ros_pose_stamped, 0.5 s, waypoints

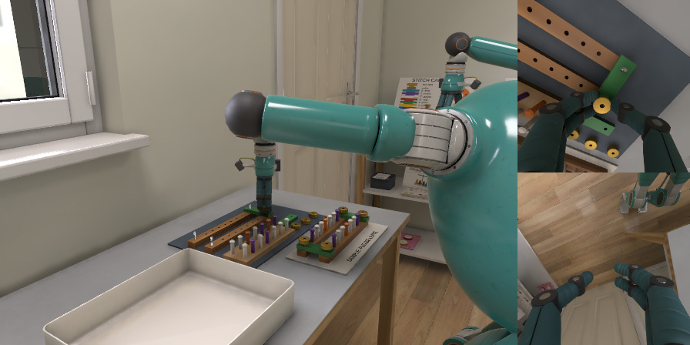R 347 -348 245, 0 0 -100, 0 100 0, 30, tips 0 -24 145, 12 23 147, -12 23 147. L 525 267 51, 0 0 -100, 73 -69 0, 15, tips 0 16 145, 12 -16 146, -12 -16 146. Base. Camera -333 922 445, 78 -57 -27, -60 -80 -2
right_pose: {position: {x: 0.3468, y: -0.3485, z: 0.2455}, orientation: {x: 0.000, y: 1.000, z: 0.000, w: 0.000}}
right_gripper: {position: 0.0296}
right_thumb: {thumb_x: 0.0000, thumb_y: -0.0236, thumb_z: 0.1454}
right_index: {index_x: 0.0115, index_y: 0.0230, index_z: 0.1467}
right_middle: {middle_x: -0.0115, middle_y: 0.0230, middle_z: 0.1467}
left_pose: {position: {x: 0.5250, y: 0.2675, z: 0.0509}, orientation: {x: -0.919, y: -0.395, z: 0.000, w: 0.001}}
left_gripper: {position: 0.0152}
left_thumb: {thumb_x: 0.0000, thumb_y: 0.0163, thumb_z: 0.1446}
left_index: {index_x: 0.0115, index_y: -0.0159, index_z: 0.1456}
left_middle: {middle_x: -0.0115, middle_y: -0.0162, middle_z: 0.1460}
base: {forward: 0.0000, left: 0.0000, turn_left: 0.000}

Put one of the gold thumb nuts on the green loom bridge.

right_pose: {position: {x: 0.3471, y: -0.3483, z: 0.2453}, orientation: {x: 0.000, y: 1.000, z: 0.000, w: 0.000}}
right_thumb: {thumb_x: 0.0000, thumb_y: -0.0236, thumb_z: 0.1452}
right_index: {index_x: 0.0115, index_y: 0.0229, index_z: 0.1462}
right_middle: {middle_x: -0.0115, middle_y: 0.0229, middle_z: 0.1462}
left_pose: {position: {x: 0.5239, y: 0.2668, z: 0.0487}, orientation: {x: -0.991, y: 0.132, z: -0.001, w: 0.003}}
left_gripper: {position: 0.0006}
left_thumb: {thumb_x: 0.0000, thumb_y: -0.0041, thumb_z: 0.1354}
left_index: {index_x: 0.0115, index_y: 0.0003, index_z: 0.1393}
left_middle: {middle_x: -0.0115, middle_y: 0.0013, middle_z: 0.1391}
base: {forward: -0.0001, left: 0.0000, turn_left: 0.000}
